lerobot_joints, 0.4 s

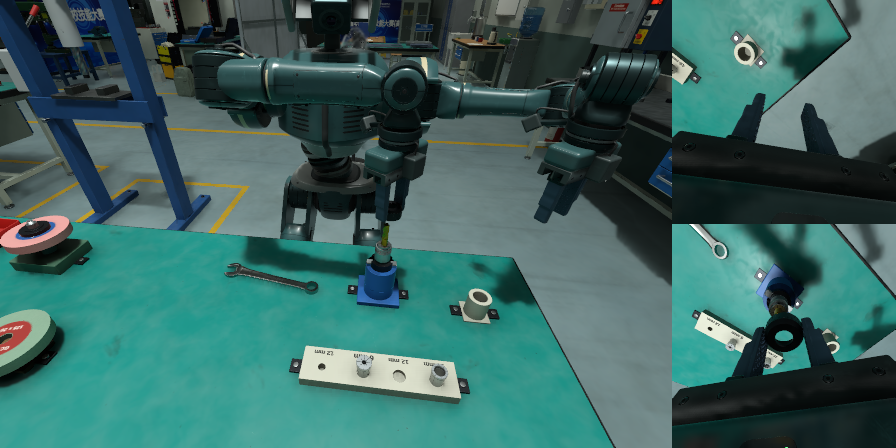R joints 106 -12 -91 73 -74 90 -145, 385 154 219, 0 1 -100, -77 64 1, 41. L joints 95 82 -76 105 -84 108 -122, 381 431 234, 0 0 -100, -55 84 0, 44. Torso joints 362. Base. Camera 864 106 515, -81 -9 -58, -12 99 1
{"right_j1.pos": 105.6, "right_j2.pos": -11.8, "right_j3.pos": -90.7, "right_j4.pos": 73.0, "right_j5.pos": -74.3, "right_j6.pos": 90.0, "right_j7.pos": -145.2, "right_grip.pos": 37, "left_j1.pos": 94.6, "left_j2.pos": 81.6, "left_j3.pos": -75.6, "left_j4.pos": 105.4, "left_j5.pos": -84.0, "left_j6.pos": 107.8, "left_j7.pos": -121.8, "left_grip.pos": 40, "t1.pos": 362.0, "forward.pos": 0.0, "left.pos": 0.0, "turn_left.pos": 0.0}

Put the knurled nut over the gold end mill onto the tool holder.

{"right_j1.pos": 103.7, "right_j2.pos": -10.9, "right_j3.pos": -92.2, "right_j4.pos": 73.5, "right_j5.pos": -75.8, "right_j6.pos": 88.6, "right_j7.pos": -146.0, "right_grip.pos": 27, "left_j1.pos": 94.6, "left_j2.pos": 81.6, "left_j3.pos": -75.6, "left_j4.pos": 105.4, "left_j5.pos": -84.0, "left_j6.pos": 107.8, "left_j7.pos": -121.8, "left_grip.pos": 40, "t1.pos": 362.0, "forward.pos": -0.1, "left.pos": -0.1, "turn_left.pos": 0.0}
